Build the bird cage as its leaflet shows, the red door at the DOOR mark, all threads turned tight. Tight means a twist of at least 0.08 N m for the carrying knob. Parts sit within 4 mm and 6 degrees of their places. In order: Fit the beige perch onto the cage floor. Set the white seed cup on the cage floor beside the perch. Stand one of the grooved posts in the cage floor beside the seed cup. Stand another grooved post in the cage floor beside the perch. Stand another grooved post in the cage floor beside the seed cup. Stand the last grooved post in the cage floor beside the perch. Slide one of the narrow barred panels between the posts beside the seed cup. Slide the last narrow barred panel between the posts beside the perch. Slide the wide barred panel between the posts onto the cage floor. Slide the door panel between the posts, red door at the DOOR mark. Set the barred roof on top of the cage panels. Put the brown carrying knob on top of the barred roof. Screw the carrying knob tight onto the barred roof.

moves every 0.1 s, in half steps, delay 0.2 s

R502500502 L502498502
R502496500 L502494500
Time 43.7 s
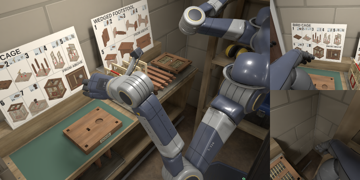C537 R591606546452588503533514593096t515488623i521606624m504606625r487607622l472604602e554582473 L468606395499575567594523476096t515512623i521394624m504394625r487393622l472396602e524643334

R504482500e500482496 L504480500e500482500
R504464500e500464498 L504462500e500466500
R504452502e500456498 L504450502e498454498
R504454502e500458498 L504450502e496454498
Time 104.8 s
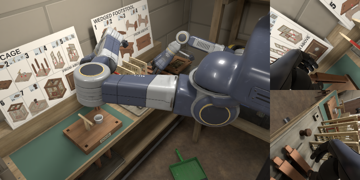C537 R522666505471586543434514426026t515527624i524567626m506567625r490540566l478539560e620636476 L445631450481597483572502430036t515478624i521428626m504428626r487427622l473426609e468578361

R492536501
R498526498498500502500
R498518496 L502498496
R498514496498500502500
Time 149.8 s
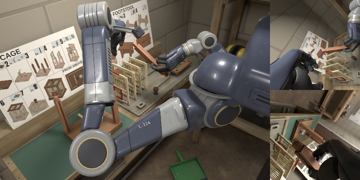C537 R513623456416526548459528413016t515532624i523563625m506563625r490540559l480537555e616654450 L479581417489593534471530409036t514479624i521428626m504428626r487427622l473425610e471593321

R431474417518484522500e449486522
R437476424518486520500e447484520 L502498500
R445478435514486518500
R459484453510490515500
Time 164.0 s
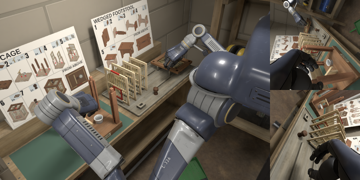C537 R539657506473591533418497443018t515530624i524563625m506563625r490540566l478539559e617649459 L446629384460584538431500428035t515478624i521429626m504429626r487428622l472426609e493623305

R504464498e500464502 L502464500e498464500
R504454500e500458504 L504454500e496456502
R502448500e497456508 L504446498e494454501
R502454498e497458506 L502452498e496456502
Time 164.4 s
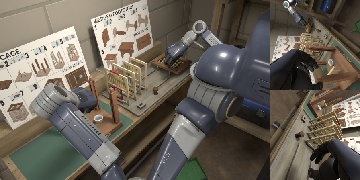C537 R539651506473591533418497443018t515530624i524563625m506563625r490540566l478539559e617645460 L446623384460584538431500428035t515478624i521429626m504429626r487428622l472426609e493619305

R502460498e500460502 L502460500e498460502
R502460500e500460500 L502462500e498460502
R502460500e498460500 L502460500e500460502
R502458498e500458502 L502458498e498460502
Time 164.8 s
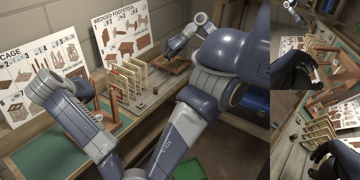C537 R539641506473591533418497443018t515530624i524563625m506563625r490540566l478539559e617635460 L446613384460584538431500428035t515478624i521429626m504429626r487428622l472426609e493609304

R502462498e500460500 L504460498e500462502
R502460500e500460500 L504460498e500460502
R502460500e500458500 L502460500e498458502
R502464498e500460498 L502464500e500460502
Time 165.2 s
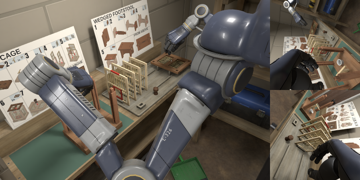C537 R539633506473591533418497443018t515530624i524563625m506563625r490540566l478539559e617627460 L446604384460584538431500428035t515478624i521429626m504429626r487428622l472426609e493600305

R504474498e501466494 L502474500e504468502
L502488498
hold
hold
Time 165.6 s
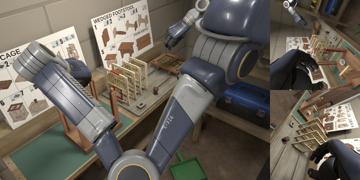C537 R539626506473591533418497443018t515530624i524563625m506563625r490540566l478539559e617618460 L446597384460584538431500428035t515478624i521429626m504429626r487428622l472426609e493592305

hold
L504496500
B500500501
B505501510
L502498498 B514503526
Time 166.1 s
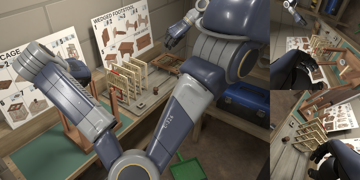C537 R539626506473591533418497443018t515530624i524563625m506563625r490540566l478539559e617618459 L446597384460584538431500428035t515478624i521429626m504429626r487428622l472426609e493592305

B524506543
B529507554
R490502501 B530507556
B527507549
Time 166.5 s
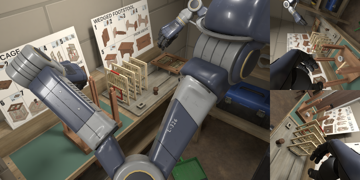C537 R526626504470590531422496437018t515530624i524563625m506563625r490540566l478539559e606618464 L442596376457583535437500423035t515478624i521429626m504429626r487428622l472426609e494592301

B519505534
B508502515
hold
hold
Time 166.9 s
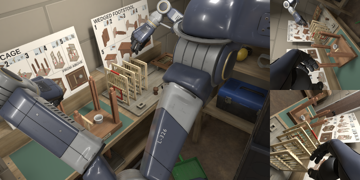C537 R494627499467591526432497426018t515530624i524563625m506563625r490540566l478539559e582618471 L429598360454584528448500414035t515478624i521429626m504429626r487428622l472426609e495592292

hold
hold
hold
hold
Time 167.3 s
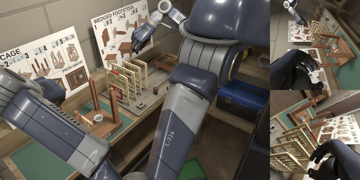C537 R496625499466590526433496426018t515530624i524563625m506563625r490540566l478539559e581618470 L432597359453583528449500414035t515478624i521429626m504429626r487428622l472426609e495592292

hold
hold
hold
R504514500
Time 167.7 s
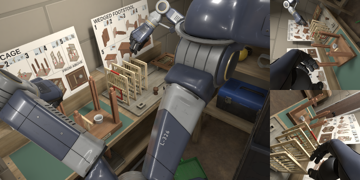C537 R494626499467591526433497426018t515530624i524563625m506563625r490540566l478539559e581618471 L430598359453584528449500414035t515478624i521429626m504429626r487428622l472426609e495592292

R500532500
R500546498
R502552496
R504544496
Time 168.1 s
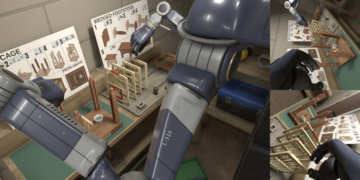C537 R495629499467591526433497426018t515530624i524563625m506563625r490540566l478539559e582619469 L431597359453584528449500414035t515478624i521429626m504429626r487428622l472426609e495592292

R504532498
R504516500
hold
hold
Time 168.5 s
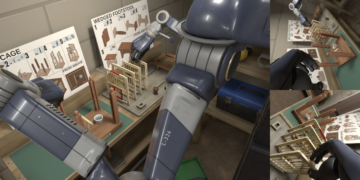C537 R495639498467591526433497426018t515530624i524563625m506563625r490540566l478539559e583621464 L431597359453584528449500414035t515478624i521429626m504429626r487428622l472426609e495592292

hold
Rt500506500i500495500m500495500
hold
Ri500494500m500495500
Rt500505500i500494500m500495500
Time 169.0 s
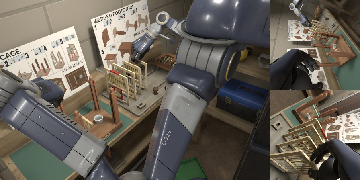C537 R495640498467591526433497426017t515531624i524563626m506563625r490540566l478539559e583621464 L431597359453584528449500414035t515478624i521429626m504429626r487428622l472426609e495592292

R502500500t500504500i500494500m500495500
Rt500504500i499494500m500495500
Rt500503499i499497499m500499499
Rt501512496i498495498m500496498r500500498l501500499
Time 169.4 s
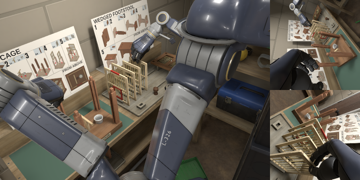C537 R495640498467591526433497426004t515537625i524556626m506556626r490540566l478539559e583621464 L431597359453584528449500414035t515478624i521429626m504429626r487428622l472426609e495592292

Rt502519492i498492496m500493496r500500497l501500497
Rt503521491i498490495m499492495
Ri498489495m499490495r500500497
Rr500500497l501500498
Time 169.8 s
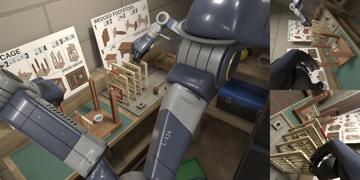C537 R495640498467591526433497426001t515538624i524555626m506555625r490540565l479539558e583621464 L431597359453584528449500414035t515478624i521429626m504429626r487428622l472426609e495592292

Rt502519493i497489496l501500498
Rr500500497l500500498
Rm499491496l500500498
Rt502520492l501498500
hold
Rr500501499
Rl501499501
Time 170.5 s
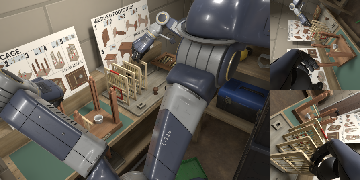C537 R495640498467591526433497426001t515539624i524554626m506555625r490540559l480538554e583621464 L431597359453584528449500414035t515478624i521429626m504429626r487428622l472426609e495592292

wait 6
R502482500 L500502504503498494500
R502460500 L493506507508496487500
R502434500 L486512512513492477500
R502412500 L482516516518488470500
R502394500 L478520519521486462500
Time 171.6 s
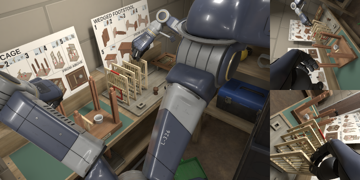C537 R495636498467591526433497426001t515539624i524554626m506555625r491540559l480537555e583620466 L430598360457585530450505413035t515478624i521429626m504429626r487428622l472426609e494592293

R502384500 L476524519523486458500
R504380500 L475524521525486457500e479506526
R504378498e470440567 L475524521525484457500
R502378498e468432565 L478522519523486460500
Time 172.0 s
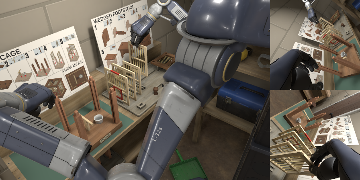C537 R495614498467590527433497426001t515539624i524554626m506555625r491540559l480537555e578614476 L425603364478589540464530412035t515478624i521429626m504429626r487428622l472426609e489594298

R499380494 L482520516518488466500
R485394470e464430548 L487516511513490475500
R468416444e465434538 L493510507510494485500
R453450420498500502500e456458513 L498504504505496493500
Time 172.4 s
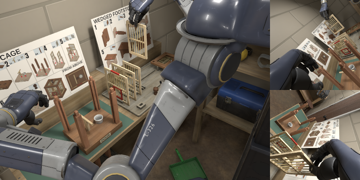C537 R495587498467590527433497426001t515539624i524554626m506555625r491540559l480537555e571600490 L421608369501585553486553416035t515478624i521429626m504429626r487428622l472426609e485595304

R443482405e447484490
R438498398500502502500e444494479 L502498498
R438502396500502502500
R440502396498500502500
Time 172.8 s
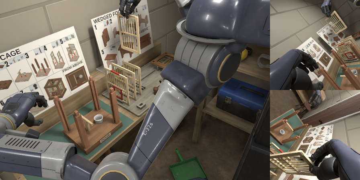C537 R484575482467591526433496426001t515539624i524554626m506555625r491540559l480537555e561590494 L420609371505582557493557418035t515478624i521429626m504429626r487428622l472426609e485596306

R442502398498500502500
R441502400
R441502400498502502500
R447502407
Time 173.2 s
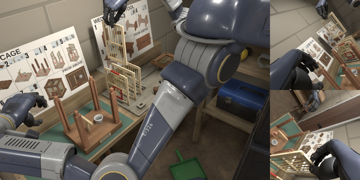C537 R470576459467591525432495427001t515539624i524554626m506555625r491540559l480537555e548587487 L419609370505582557493557418035t515478624i521429626m504429626r487428622l472426609e485596305

R455504422
R472514450
R489524477e497508492
R499518492
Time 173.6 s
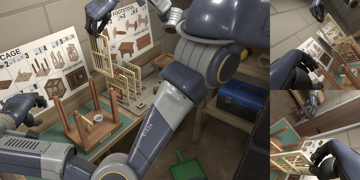C537 R457577439467591525431495428001t515539624i524554626m506555625r491540559l480537555e535584478 L419609370505582557493557418035t515478624i521429626m504429626r487428622l472426609e485596305

hold
hold
R504498500
hold
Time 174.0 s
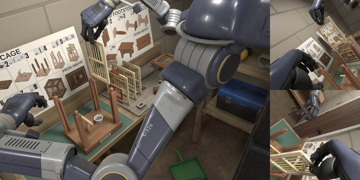C537 R455580435466591525431494428001t515539624i524554626m506555625r491540559l480537555e535585477 L420609370505582557493557418035t515478624i521429626m504429626r487428622l472426609e485596305

hold
hold
hold
hold
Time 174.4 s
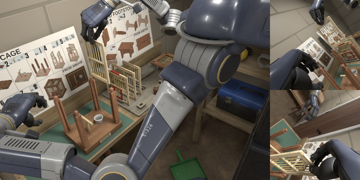C537 R455580435466591525431494428001t515539624i524554626m506555625r491540559l480537555e535585477 L419609370505582557493557418035t515478624i521429626m504429626r487428622l472426609e485596305

hold
R506498503
L504498502
hold
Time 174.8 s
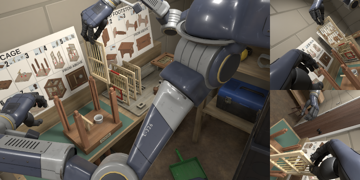C537 R455580435466591525431494428001t515539624i524554626m506555625r491540559l480537555e535585477 L419609370505582557493557418035t515478624i521429626m504429626r487428622l472426609e485596305

R504498500
L504498500
hold
R504504498500500502500
R504508498502498502500
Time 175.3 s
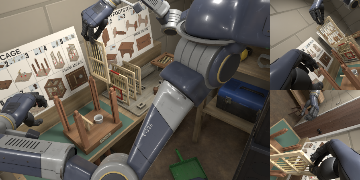C537 R455580436466591525431494428001t515539624i524554626m506555625r491540559l480537555e535585477 L420609370505582557493557418035t515478624i521429626m504429626r487428622l472426609e485596305

R504510500
R504508500502498502500
R504504500
hold
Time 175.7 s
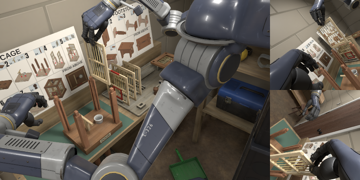C537 R455582435465590525432494427001t515539624i524554626m506555625r491540559l480537555e536586477 L420609370505582557493557418035t515478624i521429626m504429626r487428622l472426609e485596305

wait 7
R502500500
R502504502
R504508502
R504508502
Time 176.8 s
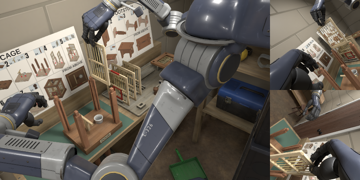C537 R455582435464590525432494427001t515539624i524554626m506555625r491540559l480537555e536587477 L420609370505582557493557418035t515478624i521429626m504429626r487428622l472426609e485596305

R504510500
R504510500
R504510500
R504510500
